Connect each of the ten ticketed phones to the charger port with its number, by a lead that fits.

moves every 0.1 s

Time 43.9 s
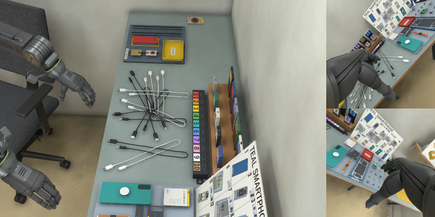C544 R427703385500600500597500475081t513490603i518589604m503590605r489590602l476588586e365641327 L433716479500600500403500524081t513510603i518411604m503410605r489410602l476412586e342670517

R499499499 L499499499
R499497499 L499497499
R498492499e501493501 L499492499e501493500
R498485499e501485501 L498485499e500485500
R498477499e501477501 L498476499e500477500
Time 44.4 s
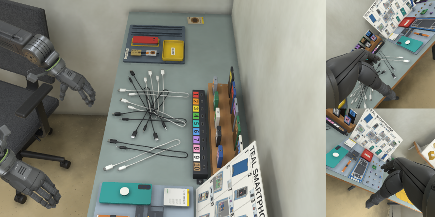C544 R427700385500600500597500475081t513490603i518589604m503590605r489590602l476588586e365639327 L433714479500600500403500524081t513510603i518411604m503410605r489410602l476412586e342668517

R498470499e500473501 L498469499e500474500
R499466500e500472500 L499466499e501473500
R499467500e500472501 L499467500e501473500
R499470499e500473501 L499470499e501473500
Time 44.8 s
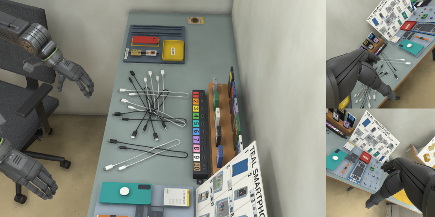C544 R427692385500600500597500476081t513490603i518589604m503590605r489590602l476588586e365630327 L433705479500600500403500524081t513510603i518411604m503410605r489410602l476412586e342660517

R499473499e500474501 L499472499e500474500
R499474499e501475500 L499474499e500475500
R498474499e501475500 L498474499e500475500
R498475499e501474500 L498474499e500475500
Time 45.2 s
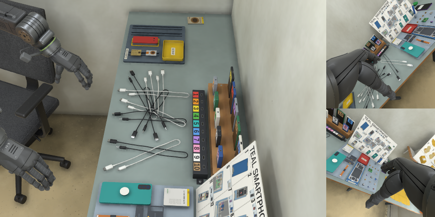C544 R427683385500600500597500476081t513490603i518589604m503590605r489590602l476588586e365621327 L433696479500600500403500524081t513510603i518411604m503410605r489410602l476412586e342651517

R498474499e501474501 L498473499e500474500
R499473499e501474501 L499473499e501474500
R499474499e501474501 L499474499e501474500
R499475499e501474501 L499475499e501474500
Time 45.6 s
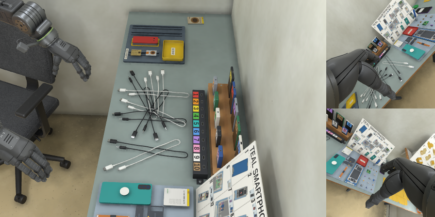C544 R427673385500600500597500476081t513490603i518589604m503590605r489590602l476588586e365613327 L433687479500600500403500524081t513510603i518411604m503410605r489410602l476412586e342642517

R498480499e502475501 L499480500e501474501
R498487499e502482501 L498486500
hold
L498497499
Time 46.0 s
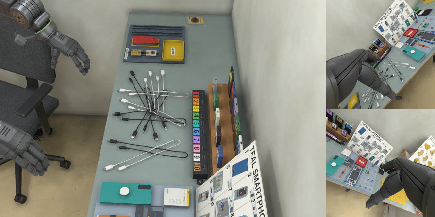C544 R427668385500600500597500475081t513490603i518589604m503590605r489590602l476588586e365606327 L433682479500600500403500524081t513510603i518411604m503410605r489410602l476412586e342635517

hold
hold
hold
B502504501
B505510502
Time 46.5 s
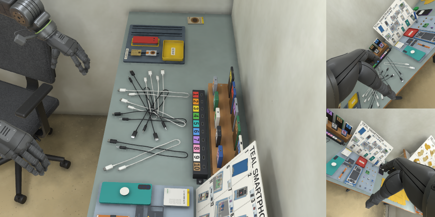C544 R427668385500600500597500476081t513490603i518589604m503590605r489590602l476588586e365606327 L433681480500600500403500524081t513510603i518411604m503410605r489410602l476412586e342635517

B509517503
B513524503
B517530504
B520536506
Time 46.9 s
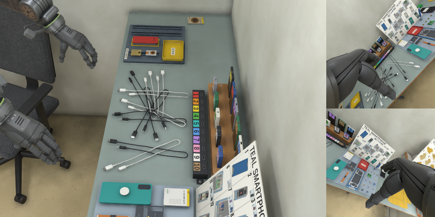C544 R434668393500600500597500476081t513490603i518589604m503590605r489590602l476588586e373606335 L439681488500600500403500523081t513510603i518411604m503410605r489410602l476412586e348636525

B522541507
B524547508
B527551508
B529555509
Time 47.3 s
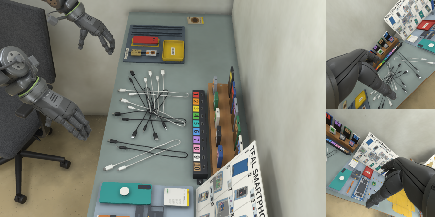C544 R448668412500600500598500479081t513490603i518589604m503590605r489590602l476588586e388606352 L451681506500600500402500521081t513510603i518411604m503410605r489410602l476412586e359635541

B531558509
B532561510
B534563510
B534565510
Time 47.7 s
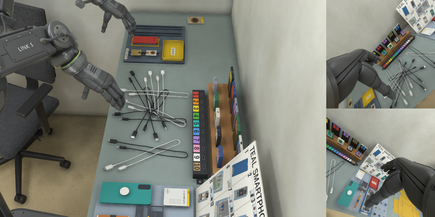C544 R465668433500600500598500481081t513490603i518589604m503590605r489590602l476588586e408606375 L465682528500600500402500519081t513510603i518411604m503410605r489410602l476412586e374636563

B535566510
B535566511
B534564511
B533563510
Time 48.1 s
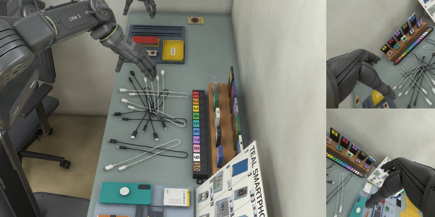C544 R486668464500600500599500484081t513490603i518589604m503590605r489590602l476588586e429606401 L483682559500600500401500516081t513510603i518411604m503410605r489410602l476412586e389635587

B532561509
B531558509
B529554509
B527551509
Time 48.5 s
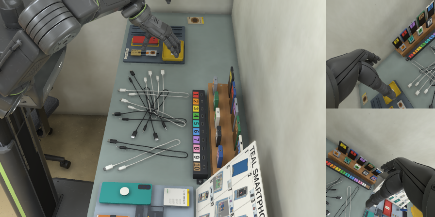C544 R502668489500600500599500487081t513490603i518589604m503590605r489590602l476588586e447606424 L497682584500600500401500513081t513510603i518411604m503410605r489410602l476412586e402635610

B525547508
B522541506
B519535505
B515529505
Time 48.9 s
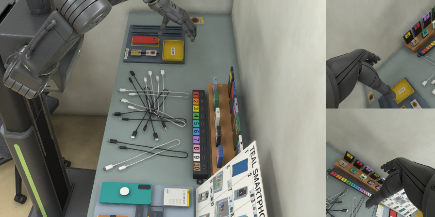C544 R514668507500600500599500489081t513490603i518589604m503590605r489590602l476588586e460606441 L507682602500600500401500511081t513510603i518411604m503410605r489410602l476412586e411635626

B512523504
B509517503
B506510501
hold
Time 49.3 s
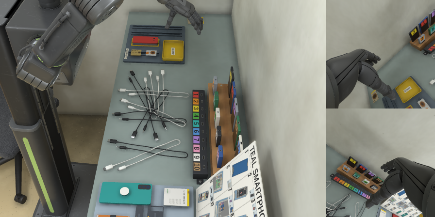C544 R518668515500600500599500490081t513490603i518589604m503590605r489590602l476588586e465606448 L510681609500600500401500510081t513510603i518411604m503410605r489410602l476412586e415635633

hold
hold
hold
hold
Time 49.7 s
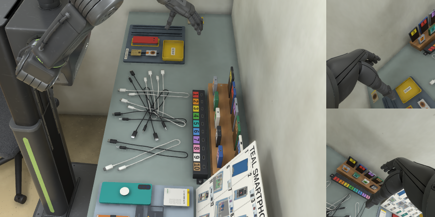C544 R518668514500600500599500490081t513490603i518589604m503590605r489590602l476588586e465606449 L510681609500600500401500510081t513510603i518411604m503410605r489410602l476412586e415635633

hold
hold
hold
hold
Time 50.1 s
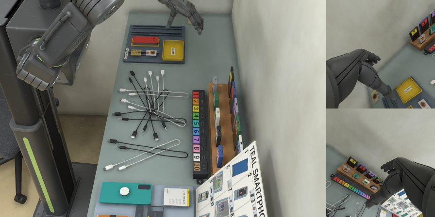C544 R519668515500600500599500490081t513490603i518589604m503590605r489590602l476588586e465606449 L510682610500600500401500510081t513510603i518411604m503410605r489410602l476412586e415635633

hold
Li499500500m500508500r500503501
Li497500500m500529494r500520500l501510505
Li496500500m501547476r501549484l504536503
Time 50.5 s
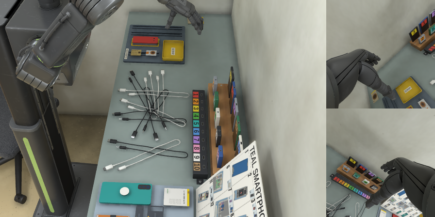C544 R519668515500600500599500490081t513490603i518589604m503590605r489590602l476588586e465606449 L510681609500600500401500510081t513510603i517411604m503421605r489415603l476414587e415635633

Li496500500m502543464r502551462l506553484
Lm502524467r502534457l505543462
Lr501511471l502520462
Lm500502492
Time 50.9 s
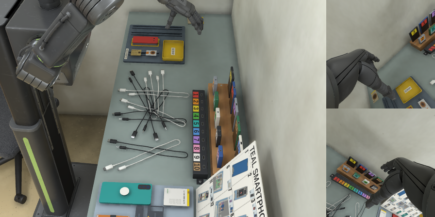C544 R519668515500600500599500490081t513490603i518589604m503590605r489590602l476588586e465606449 L510681609500600500401500510060t513511603i513412604m505463567r491467561l482468558e415635633

Lm500500495r500500498
Lr500500498l500499498
Ri499500500m500492500r500497501 Lm500500498
Ri497500500m500471494r500480500l501490505 Ll501500499
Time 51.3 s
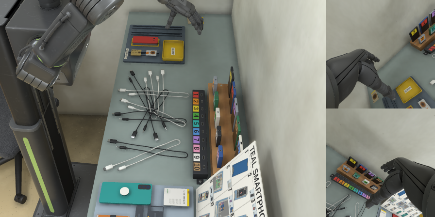C544 R519668515500600500599500490081t513490603i518589604m503588605r489590602l476588586e465606449 L510681609500600500401500510060t513511603i513412604m505463563r491467558l482467551e415635633

Ri496500500m501453476r501451484l504464503 Lr500500498
Ri496500500m502457464r502449462l506447484
Rm502476467r502466457l505457462
Rr501490469l502480462
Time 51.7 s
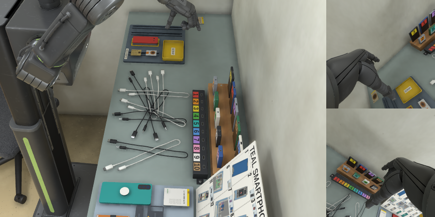C544 R519668515500600500599500490062t513490603i513589604m505540578r491537578l481542582e465606449 L510681609500600500401500510060t513511603i513412604m505463563r491467557l482467550e415635633

Rm500498492 Lr500499499
Rm500499495
R499500500500499500500t500503501i500496501r500500498l500500497 L499503498t500499500i500501500
R499500504500494500500t500504501i500495501m500500498 L498515494499499500500t500487503i500514503m500500499r500500499l500500499
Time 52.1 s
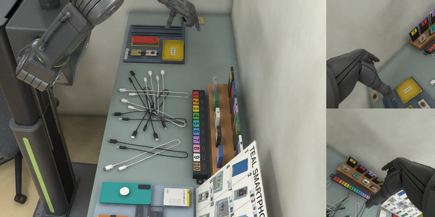C544 R519668515500600500599500490059t513490603i513586605m505536563r491534557l482532551e465606449 L510682609500600500401500510059t513510603i513413605m505463563r491466556l482467550e415635633

R499501510500489500500t500508501i500493498 L497530489497498500500t500497501i500503501m501500500l499500500
R499501515501483501500t500509497i500491490 L496545483495497500500t500495501i500502500m501500500l500499500
R500502519501479501500t500511491 L495555478494496499500t500481502i500512501m500500499r500500499l500500499
R500503521501476501500t500511487i500492487 L494560474494495499500t500498500i500498499m499500500r500500501l501500500
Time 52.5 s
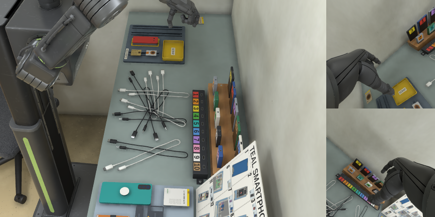C544 R519669519499600500600501506041t513501602i513573598m505536563r491534556l482532550e468608448 L510694605500600496400500507045t513501606i513423607m506463562r491466555l482467550e417636634

R500504522501476500500t500510489i501491493 L493560471494495499500t500500496i500498495r500500501
R499506522502476499500t501511493i501490496e513513498 L493559468493495500500t500506495i500494495m500500501
R498508522503476498500t501510497i501490499e513513498 L492557465493496500500t500500492i500502491
R498510522504475497500i500495500e514515497 L492555462493495499500t500497494
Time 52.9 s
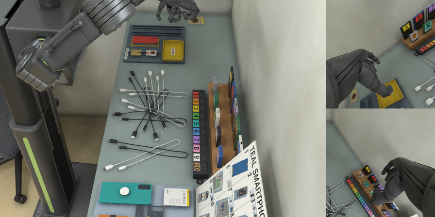C544 R519671527499600501595501533022t514514591i514562592m505536563r491534556l482532550e472613448 L508714595501599488400501501043t513499601i513423602m505464562r492466556l482467550e424643637

R498511521505476497500t500503500i500496500e515517496 L492554460494495499500t500494491i500506491
R499512520506476496500 L492551456494495499500t500495493
R499513519506477494500 L492549454494495499500t500495494i500504495
R500514519507477493500t500502500 L491546451493495499500t500495496i500504497
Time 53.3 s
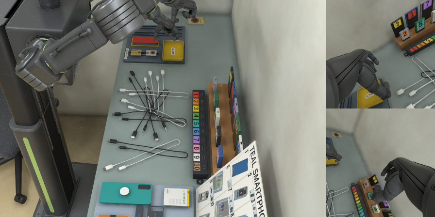C544 R519675535502600507582494557017t514518591i514558592m505536563r491534556l482532550e477618446 L506732582502598481400501496033t513492592i513430593m505463563r492466556l482467550e435659640

R500515518507478491500t500503499i501496498r500500499 L491544449493495499500t500495498i500505498
R501516517508479490500t500499500i500500499 L490541447493495499500t500496499
R503517515509480488500t500502499i500498499 L490538445493495499500t501495500i501505500
R504518513509481487500t500501500i499502501 L489536443494495499500t501495500i501505500
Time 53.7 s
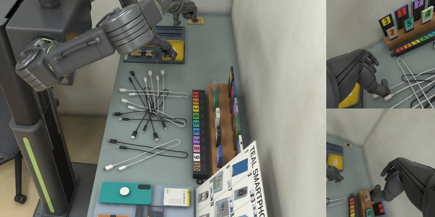C544 R520680541510598516564481574015t514519590i514557590m505536563r491533555l482532550e482625445 L503746565504596473401502490025t513487590i513435591m505463563r492466556l482467550e447678638

R506520511510482486500i500501501 L489533441494495499500
R508522508510484484500 L489530440494496499500i500504500
R511522504510486482500 L489527439494496499500i500503500e522562462
R513521500510489480500 L488524437494496499500t500499500e520559457
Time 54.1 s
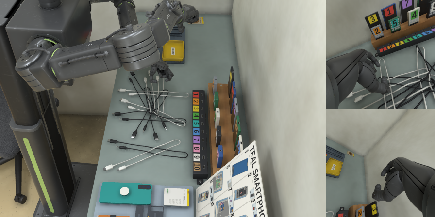C544 R523687545522593530544463582014t514521590i514558591m505536563r491533555l482532550e487637441 L501757545507594467401502485018t514483590i514440591m505463563r492466556l482467550e455700628

R515519497509491479500 L488521436494496500500t500498500i500502500
R518518492508494478500 L488518435494496500500t500495499i501506499m500500499r500500499
R519518487507497477500 L488516434494496500500t499500500i500500501m499500500r500499500
R520520482505499476500 L487514434494496499500t500496499i500504499m500500499e506545442
